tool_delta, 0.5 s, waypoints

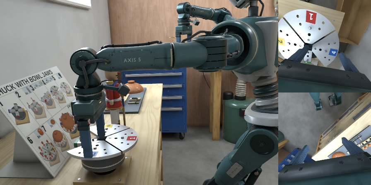R 246 120 1347, 0 100 0, -61 0 -79, 110. L -130 277 560, 0 100 1, -12 1 -99, 102. Base. Camera 403, -1 26 97, 100 6 0

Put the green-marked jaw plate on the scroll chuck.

R500500500 L606344486500500540500 B500500500
